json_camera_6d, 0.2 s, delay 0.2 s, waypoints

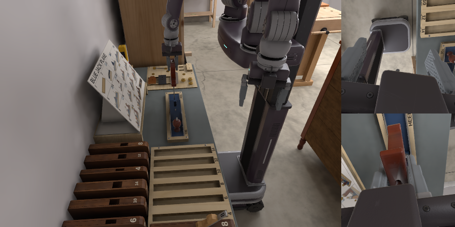R 11 -234 1114, 5 78 62, 100 -6 -1, 28. L 267 -32 657, 4 78 63, -97 -12 21, 94. Base. Camera 716, -5 -78 -62
{"right": {"position": [0.011, -0.234, 1.114], "rotation": [-0.035, -0.618, 0.786, 0.998, -0.063, -0.005], "gripper": 0.028}, "left": {"position": [0.267, -0.032, 0.657], "rotation": [-0.241, 0.618, -0.748, -0.970, -0.119, 0.214], "gripper": 0.094}, "base": [0.000, 0.000, 0.000]}

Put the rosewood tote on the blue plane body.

{"right": {"position": [0.012, -0.218, 1.127], "rotation": [-0.043, -0.616, 0.786, 0.998, -0.066, 0.003], "gripper": 0.000}, "left": {"position": [0.267, -0.032, 0.657], "rotation": [-0.251, 0.616, -0.746, -0.967, -0.125, 0.222], "gripper": 0.094}, "base": [0.000, 0.000, 0.000]}
